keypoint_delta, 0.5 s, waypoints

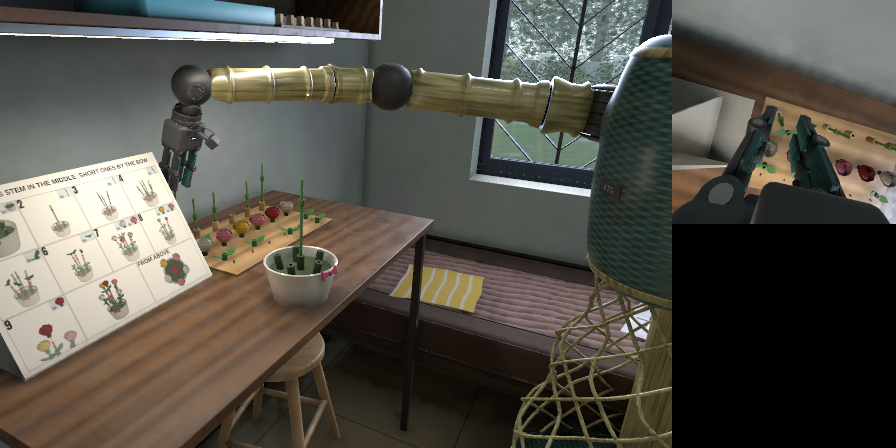R -375 306 1136, -29 94 16, 48 -1 88, 30. Camera 493, 1 34 94, 100 -2 0

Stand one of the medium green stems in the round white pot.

R489499502499499501499499501
